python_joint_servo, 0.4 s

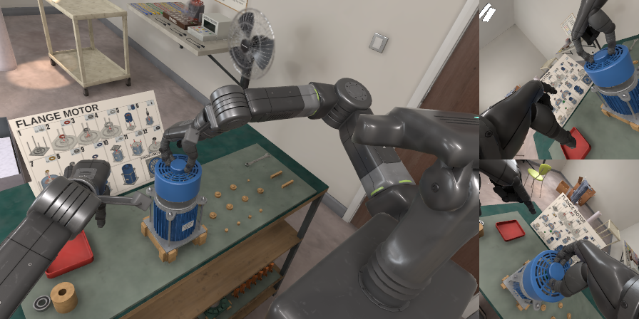R joints 111 24 -93 102 77 -73 62, 481 2 1155, 0 0 -100, 94 34 0, 34, tips 15 21 124, 24 70 126, 6 71 126, -10 43 56, -22 42 51. L joints 96 66 -83 122 68 -49 36, 481 184 1146, 30 -17 -94, -81 47 -34, 72, tips 15 12 123, 15 -105 124, 6 -44 74, -10 -40 66, -21 -39 60. Torso joints 348. Base. Camera -4 337 1664, 52 -59 -62, -64 -75 17
right.servo_j([1.935, 0.422, -1.617, 1.774, 1.345, -1.268, 1.077])
right.gripper.move(0.034)
right.move_thumb(0.015, 0.021, 0.124)
right.move_index(0.024, 0.070, 0.126)
right.move_middle(0.006, 0.071, 0.126)
right.move_ring(-0.010, 0.043, 0.056)
right.move_little(-0.022, 0.042, 0.051)
left.servo_j([1.668, 1.158, -1.444, 2.128, 1.191, -0.853, 0.623])
left.gripper.move(0.072)
left.move_thumb(0.015, 0.012, 0.123)
left.move_index(0.015, -0.105, 0.124)
left.move_middle(0.006, -0.044, 0.074)
left.move_ring(-0.010, -0.040, 0.066)
left.move_little(-0.021, -0.039, 0.060)
torso.move(0.348)
base.move(0.000, 0.000, 0.000)

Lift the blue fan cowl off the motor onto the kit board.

right.servo_j([1.985, 0.414, -1.599, 1.734, 1.409, -1.292, 1.037])
right.gripper.move(0.019)
right.move_thumb(0.018, 0.050, 0.115)
right.move_index(0.022, 0.055, 0.121)
right.move_middle(0.006, 0.057, 0.120)
right.move_ring(-0.010, 0.043, 0.055)
left.servo_j([1.668, 1.158, -1.445, 2.128, 1.190, -0.853, 0.624])
left.gripper.move(0.071)
left.move_index(0.015, -0.106, 0.124)
left.move_middle(0.007, -0.043, 0.074)
